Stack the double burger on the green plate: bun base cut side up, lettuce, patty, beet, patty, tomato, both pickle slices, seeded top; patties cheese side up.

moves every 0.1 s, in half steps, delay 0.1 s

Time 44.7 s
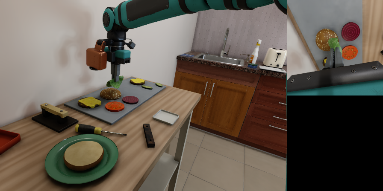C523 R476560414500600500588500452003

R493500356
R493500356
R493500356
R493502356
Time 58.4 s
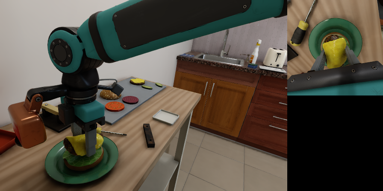C523 R471575334500600500572500431061

R501506498500500500540
R503500499500500500520
hold
hold
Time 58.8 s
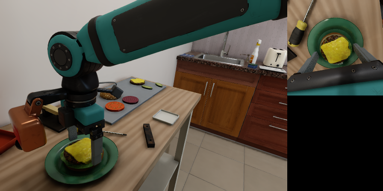C523 R471576334500600500572500431102

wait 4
R502500501
hold
hold
hold
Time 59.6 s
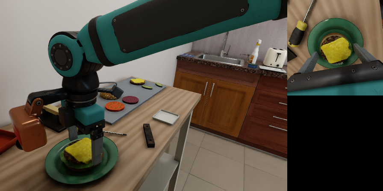C523 R471576334500600500572500431102

hold
R502478501500502500500
R503460506500504500500
R509448525502506501500
R515448549502508501493
